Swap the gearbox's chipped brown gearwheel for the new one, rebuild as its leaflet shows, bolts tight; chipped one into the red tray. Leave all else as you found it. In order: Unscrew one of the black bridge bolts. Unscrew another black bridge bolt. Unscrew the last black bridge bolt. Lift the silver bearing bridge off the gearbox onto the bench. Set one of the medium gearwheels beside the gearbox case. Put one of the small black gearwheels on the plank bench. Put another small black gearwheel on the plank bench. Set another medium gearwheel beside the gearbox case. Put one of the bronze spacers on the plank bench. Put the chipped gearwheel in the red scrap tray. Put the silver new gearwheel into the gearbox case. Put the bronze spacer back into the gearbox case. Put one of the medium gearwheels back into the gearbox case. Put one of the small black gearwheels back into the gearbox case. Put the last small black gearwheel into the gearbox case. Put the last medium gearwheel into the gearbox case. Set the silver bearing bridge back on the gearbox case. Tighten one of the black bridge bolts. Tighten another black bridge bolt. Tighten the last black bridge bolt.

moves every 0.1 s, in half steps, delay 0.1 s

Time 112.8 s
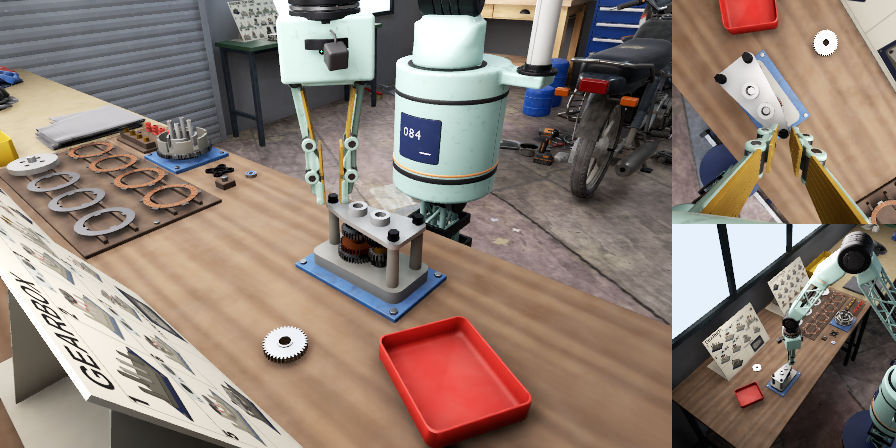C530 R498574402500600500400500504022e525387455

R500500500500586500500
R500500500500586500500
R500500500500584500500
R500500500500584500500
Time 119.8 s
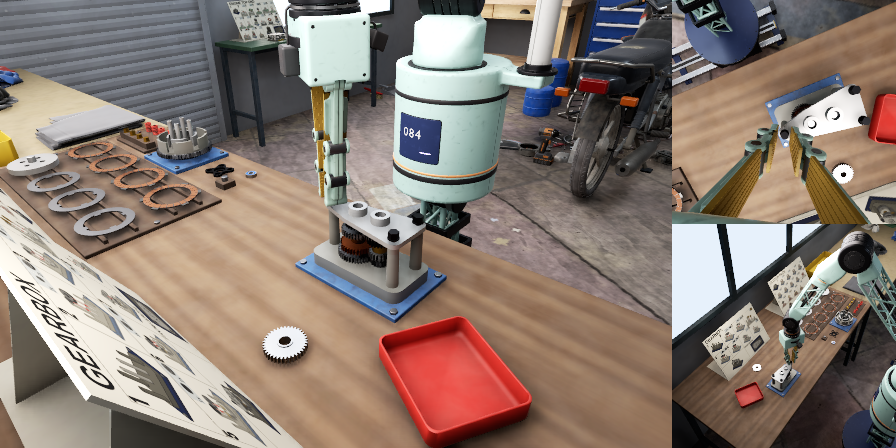C530 R498573402500600500528500404022e525387455

R500500500500570500500
R500500500500584500500
R500500500500586500500
R500500500500586500500
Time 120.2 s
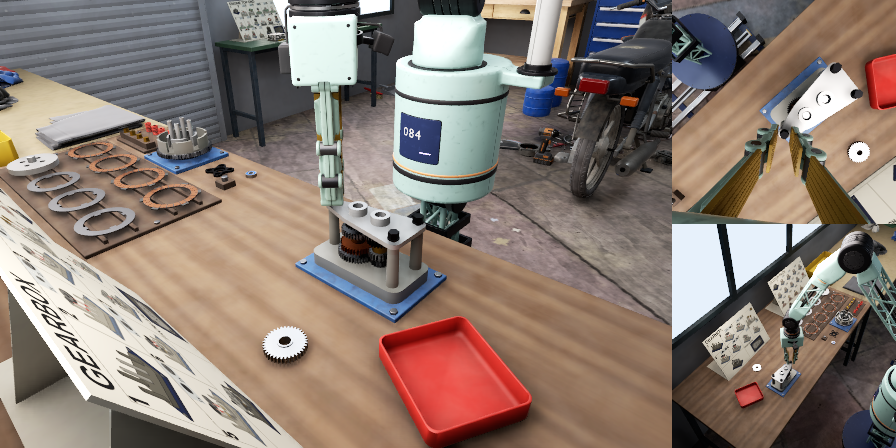C530 R498574402500600500486500401022e525387455

R500500500500586500500
R500500500500586500500
R500500500500586500500
R500500500500586500500
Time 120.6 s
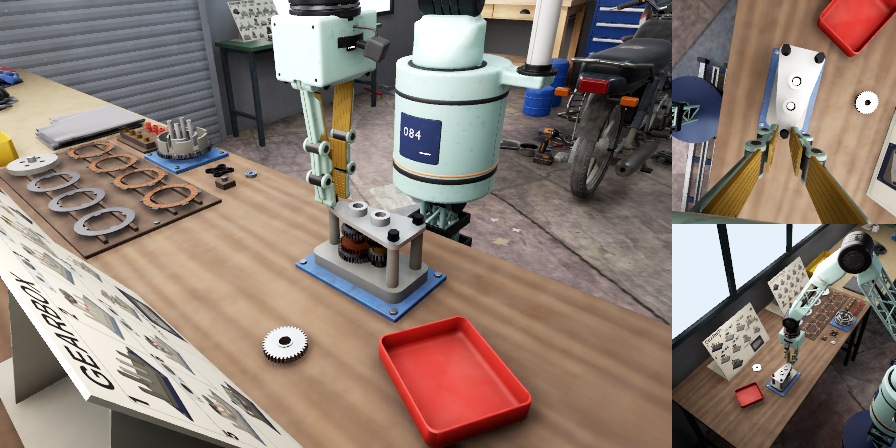C530 R498573402500600500431500427022e525387455

R500500500500586500500
R500500500500586500500
R500500500500584500500
R500500500500584500500
